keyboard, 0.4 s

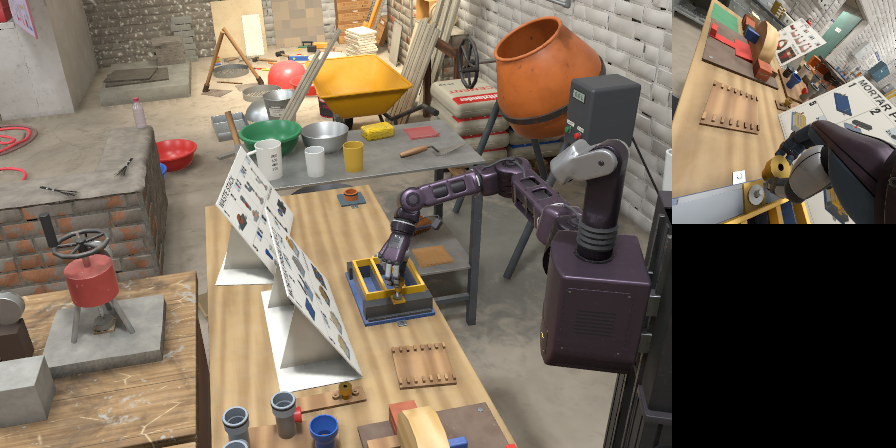R 105 905 1346, 0 100 -1, -53 -1 -85, 22, tips 13 22 104, 20 58 105, 5 56 105, -9 36 47, -18 35 43. Base. Camera 1031, -3 48 88, 100 6 0

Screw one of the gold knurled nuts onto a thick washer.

> a1 f6 w11 x15
